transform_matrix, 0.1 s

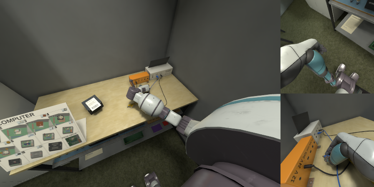R 714 -407 820, 70 -29 -65, -38 -92 0, 0, tips 19 46 153, 24 70 155, 9 56 79. L 138 238 651, -18 -44 -88, -40 -79 47, 119, tips 21 14 152, 30 -130 154, 6 -130 154. Base. Head -31 49. Camera 149 -39 1496, 56 -33 -76, -51 -86 0
right matrix: 0.603 -0.382 0.701 0.714 -0.247 -0.924 -0.292 -0.407 0.759 0.003 -0.651 0.820; gripper: 0.000; thumb: 0.019 0.046 0.153; index: 0.024 0.070 0.155; middle: 0.009 0.056 0.079
left matrix: 0.901 -0.395 -0.179 0.138 -0.433 -0.787 -0.441 0.238 0.034 0.474 -0.880 0.651; gripper: 0.119; thumb: 0.021 0.014 0.152; index: 0.030 -0.130 0.154; middle: 0.006 -0.130 0.154
base: 0.000 0.000 0.000
head: -0.535 0.856

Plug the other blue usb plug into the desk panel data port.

right matrix: 0.601 -0.383 0.702 0.714 -0.248 -0.924 -0.292 -0.407 0.760 0.002 -0.650 0.817; thumb: 0.019 0.048 0.152; index: 0.024 0.067 0.154; middle: 0.009 0.056 0.078
left matrix: 0.901 -0.396 -0.178 0.138 -0.433 -0.787 -0.441 0.238 0.034 0.474 -0.880 0.651; thumb: 0.021 0.013 0.152
